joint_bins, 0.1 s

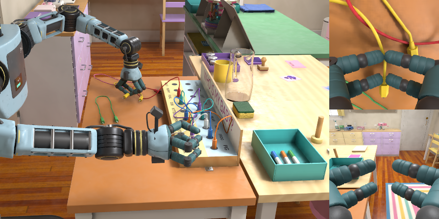R joints 110 84 -122 99 -40 -20 -139, 642 -458 226, 100 0 0, 0 -100 1, 19, tips 19 -18 109, 19 18 109, -19 18 109, -19 -18 109. L joints 104 60 -117 97 -85 75 3, 485 322 13, 0 1 -100, 86 -52 -1, 0, tips 19 7 108, 19 -8 108, -19 -9 107, -19 10 107. Torso joints 561. Base. Camera 461 -1283 696, 10 90 -42, 100 -9 2

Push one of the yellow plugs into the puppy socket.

128 128 128 128 128 128 128 43 128 128 128 128 128 128 128 128 128 128 128 128 128 128 128 128 128 128 128 0 128 128 128 128 128 128 128 128 128 128 128 128 128 128 128 128
